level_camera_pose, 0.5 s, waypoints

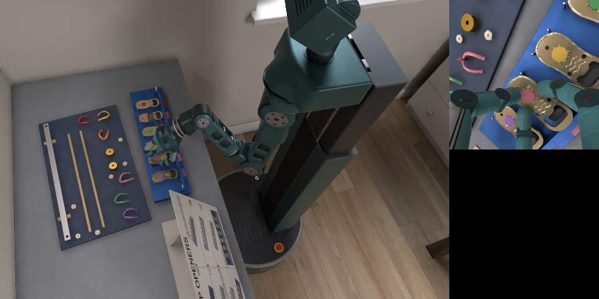R -145 1072 565, -39 91 -14, 87 41 28, 25, tips 0 -13 148, 22 13 152, -21 12 152. Base. Camera 1135, 7 87 49, 100 -9 0
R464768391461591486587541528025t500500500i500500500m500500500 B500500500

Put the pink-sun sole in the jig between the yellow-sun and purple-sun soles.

R463772391464592488588538528011t500496501i489494495m510494495
